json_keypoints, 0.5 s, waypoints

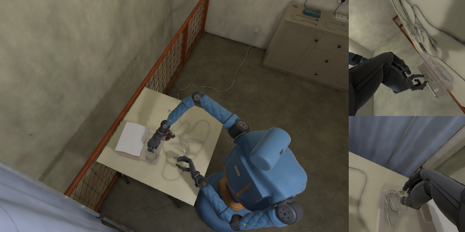R 556 -449 874, 16 7 -98, 90 40 18, 18, tips 17 29 123, 25 63 125, 6 63 125, -13 41 66. L 429 -283 891, 80 -60 -9, 60 80 0, 17, tips 17 -30 123, 25 -63 125, 6 -64 124, -14 -64 121. Camera 690 181 2377, -21 -48 -85, -93 37 3
{"right": {"points": [536.7, -457.8, 992.4, 539.4, -456.9, 871.0, 573.1, -441.7, 877.6], "thumb": [17.1, 29.3, 123.3], "index": [25.0, 63.5, 125.1], "middle": [5.6, 63.2, 124.7], "ring": [-13.1, 40.6, 66.5]}, "left": {"points": [333.3, -210.9, 901.8, 440.1, -267.7, 891.5, 417.9, -297.3, 891.4], "thumb": [16.7, -30.1, 123.3], "index": [25.0, -63.3, 124.5], "middle": [5.6, -63.9, 124.0], "ring": [-14.1, -63.8, 120.9]}}

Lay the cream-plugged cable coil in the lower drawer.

{"right": {"points": [539.7, -464.6, 961.5, 541.8, -463.0, 840.1, 572.4, -442.5, 846.7], "thumb": [16.9, 28.5, 123.1], "index": [25.0, 63.4, 124.5], "middle": [5.6, 64.2, 123.8], "ring": [-13.3, 40.2, 66.4]}, "left": {"points": [333.2, -211.1, 901.8, 440.0, -268.0, 891.5, 417.9, -297.5, 891.4], "thumb": [16.6, -30.2, 123.3], "index": [25.3, -63.2, 124.5], "middle": [5.6, -64.7, 124.3], "ring": [-14.0, -64.4, 120.9]}}
